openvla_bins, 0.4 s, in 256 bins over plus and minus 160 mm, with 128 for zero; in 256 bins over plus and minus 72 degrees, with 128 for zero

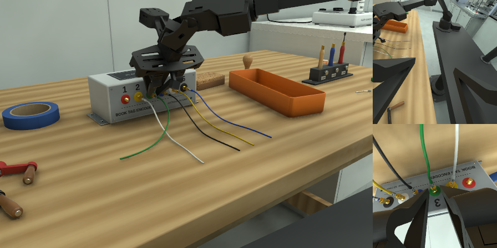R -70 -73 719, -40 54 74, -79 22 -58, 20. L -151 -113 252, 83 36 42, 28 39 -88, 66. Camera 264, -1 -93 -37

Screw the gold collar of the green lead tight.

127 131 126 156 130 108 0 128 128 128 128 128 128 255
